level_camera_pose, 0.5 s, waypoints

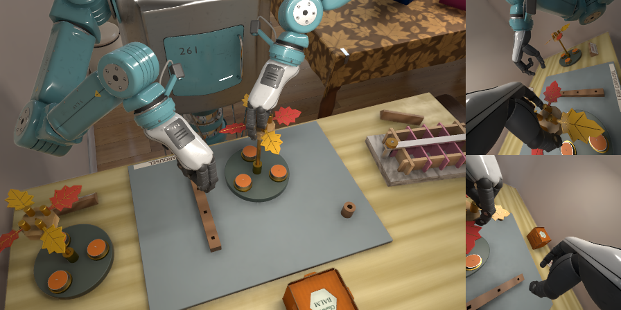R -68 512 350, 0 100 0, 73 0 -69, 20, tips 15 22 125, 16 71 125, 6 44 74. L 54 517 489, -1 100 0, 45 0 89, 40, tips 16 -7 125, 15 -78 125, 7 -45 62. Base. Camera 715, 0 78 62, 100 1 0
R483628337500600500573500431020t500500500i500500500m500500500 L514629372499600500545500589040t500500500i500500500m500500500 B500500500

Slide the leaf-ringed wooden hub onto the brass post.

Rt500499500m500499500 L524611371499600500545500589047t500503500i500490500m500501511
